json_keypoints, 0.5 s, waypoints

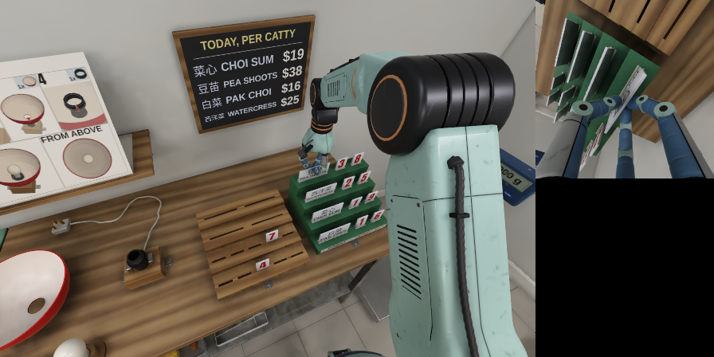R 548 -48 992, -3 -1 -100, 98 19 -4, 6, tips 0 -13 147, 9 6 145, -7 6 146. Base. Head -10 48. Camera 49 196 1535, 66 -12 -74, -18 -98 0
{"arm": {"points": [552.3, -47.0, 1112.1, 535.3, -50.3, 992.6, 561.1, -45.2, 991.7], "thumb": [0.0, -13.4, 146.5], "index": [8.9, 6.2, 145.3], "middle": [-7.0, 6.1, 146.0]}, "base": [0.0, 0.0, 0.000], "head": [-0.181, 0.840]}

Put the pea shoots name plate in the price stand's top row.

{"arm": {"points": [551.5, -46.7, 1148.5, 504.7, -56.0, 1030.1, 590.0, -39.1, 1027.0], "thumb": [0.0, -41.2, 146.2], "index": [35.4, 20.5, 146.3], "middle": [-36.0, 20.7, 146.2]}, "head": [-0.181, 0.842]}
